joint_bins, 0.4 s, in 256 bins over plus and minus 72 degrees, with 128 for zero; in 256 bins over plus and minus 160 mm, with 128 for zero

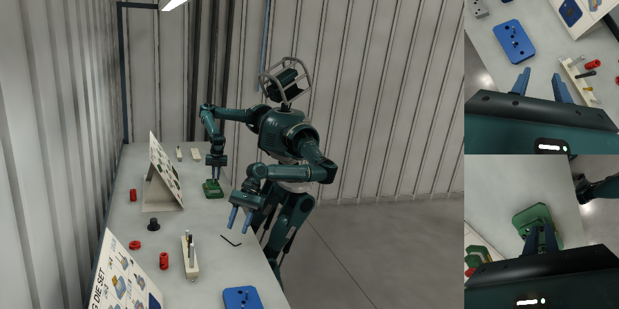R joints 97 20 -105 107 -88 76 -162, 385 -26 68, 0 1 -100, -93 37 0, 14. L joints 77 76 -70 81 -122 69 46, 540 613 180, 48 41 -77, 63 -78 -2, 44. Torso joints 424. Base. Camera 968 1523 817, -37 -86 -35, -92 38 6

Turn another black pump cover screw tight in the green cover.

128 128 128 128 128 128 140 0 128 128 128 128 128 128 128 102 128 128 128 128
